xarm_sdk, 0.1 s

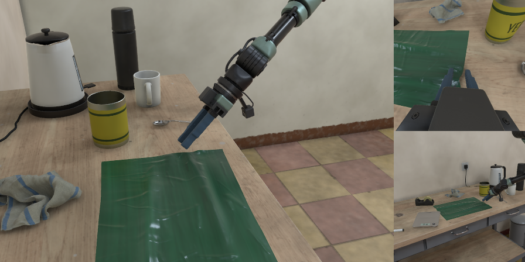R 444 66 39, 63 35 -70, 33 -93 -17, 28. Camera 348 889 490, 7 -89 -46, -100 -8 -1
arm.set_servo_cartesian([444.0, 66.0, 39.1, -166.3, -44.2, 9.6])
arm.set_gripper_position(298)

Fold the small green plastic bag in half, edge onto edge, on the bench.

arm.set_servo_cartesian([439.7, 68.1, 33.1, -166.3, -44.2, 7.1])
